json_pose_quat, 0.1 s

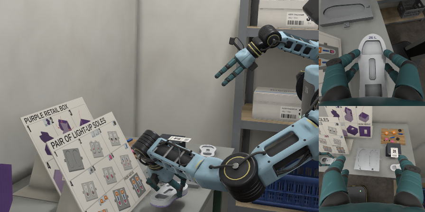R 370 -365 375, 71 -1 -70, -4 -100 -2, 112, tips 19 -66 131, 19 66 131, -19 66 131, -19 -66 131. L 500 -5 72, -22 -62 -75, -94 33 0, 49, tips 19 33 131, 19 -33 131, -19 -37 131, -19 37 131. Base. Camera 312 1334 592, 17 -97 -19, -98 -18 3
{"right": {"position": [0.370, -0.365, 0.375], "rotation": [0.003, -0.923, 0.024, -0.385], "gripper": 0.112, "thumb": [0.019, -0.066, 0.131], "index": [0.019, 0.066, 0.131], "middle": [-0.019, 0.066, 0.131], "ring": [-0.019, -0.066, 0.131]}, "left": {"position": [0.500, -0.005, 0.072], "rotation": [0.286, 0.541, -0.764, 0.204], "gripper": 0.049, "thumb": [0.019, 0.033, 0.131], "index": [0.019, -0.033, 0.131], "middle": [-0.019, -0.037, 0.131], "ring": [-0.019, 0.037, 0.131]}, "base": [0.000, 0.000, 0.000]}

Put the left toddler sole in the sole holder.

{"right": {"position": [0.370, -0.364, 0.376]}, "left": {"gripper": 0.050, "index": [0.019, -0.034, 0.131], "middle": [-0.019, 0.000, 0.120], "ring": [-0.019, 0.001, 0.121]}, "base": [-0.001, -0.004, -0.004]}
